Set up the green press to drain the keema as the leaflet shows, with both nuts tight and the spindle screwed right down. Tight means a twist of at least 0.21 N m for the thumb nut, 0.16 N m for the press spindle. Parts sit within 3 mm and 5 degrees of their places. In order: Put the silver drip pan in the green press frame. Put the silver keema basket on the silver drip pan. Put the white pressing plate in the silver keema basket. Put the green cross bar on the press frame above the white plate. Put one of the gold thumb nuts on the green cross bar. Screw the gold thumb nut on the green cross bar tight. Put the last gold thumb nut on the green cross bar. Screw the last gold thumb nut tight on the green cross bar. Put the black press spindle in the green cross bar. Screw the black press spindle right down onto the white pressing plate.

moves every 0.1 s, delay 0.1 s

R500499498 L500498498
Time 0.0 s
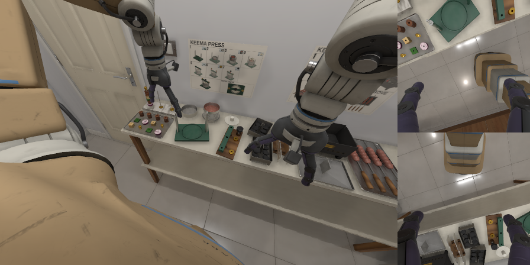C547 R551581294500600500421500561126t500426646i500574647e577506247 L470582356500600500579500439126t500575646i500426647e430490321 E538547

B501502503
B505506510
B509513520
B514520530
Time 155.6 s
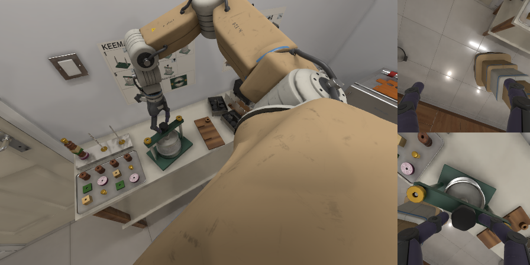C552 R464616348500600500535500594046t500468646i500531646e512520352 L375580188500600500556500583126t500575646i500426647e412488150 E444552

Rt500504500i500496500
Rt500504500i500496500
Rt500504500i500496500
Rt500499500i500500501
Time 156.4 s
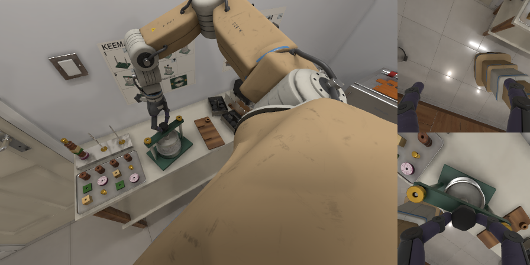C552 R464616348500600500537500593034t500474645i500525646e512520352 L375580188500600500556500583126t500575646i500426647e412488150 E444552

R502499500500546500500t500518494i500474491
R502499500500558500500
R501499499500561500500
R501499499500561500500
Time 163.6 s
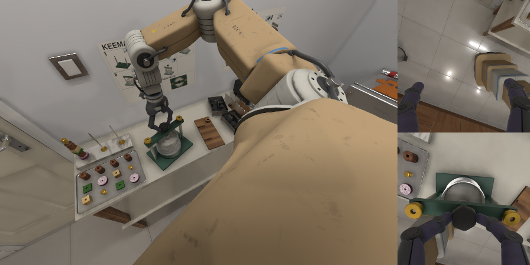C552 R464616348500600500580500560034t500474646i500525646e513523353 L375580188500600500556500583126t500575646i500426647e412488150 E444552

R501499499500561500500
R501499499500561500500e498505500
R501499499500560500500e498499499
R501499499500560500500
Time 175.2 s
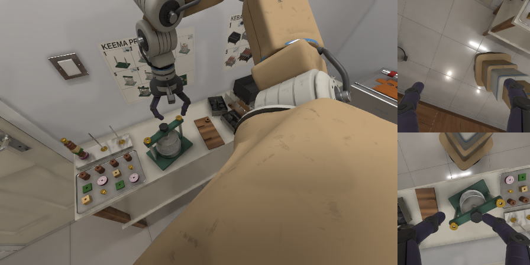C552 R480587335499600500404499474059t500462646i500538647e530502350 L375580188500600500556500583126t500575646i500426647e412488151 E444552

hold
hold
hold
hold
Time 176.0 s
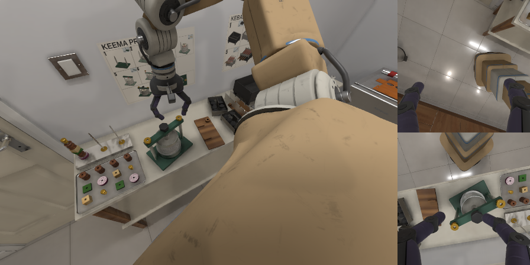C552 R480587335500600500404500474059t500462646i500538647e530502350 L375580188500600500556500583126t500575646i500426647e412488150 E444552

hold
hold
hold
hold
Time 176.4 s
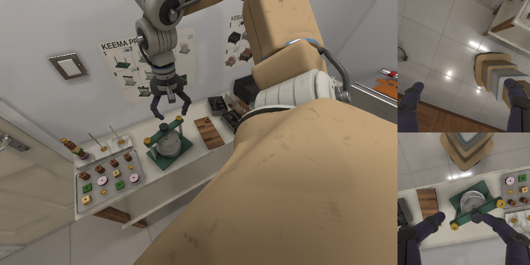C552 R480587335500600500404500474059t500462646i500538647e530502350 L375580188500600500556500583126t500575646i500426647e412488150 E444552

hold
hold
hold
hold
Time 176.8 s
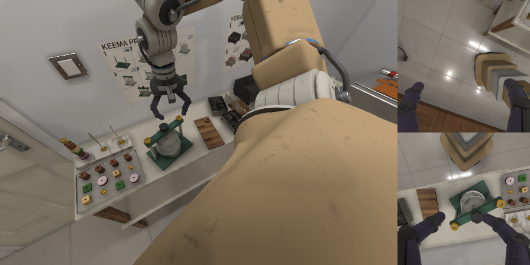C552 R480587335500600500404500474059t500462646i500538647e530502350 L375580188500600500556500583126t500575646i500426647e412488150 E444552

done
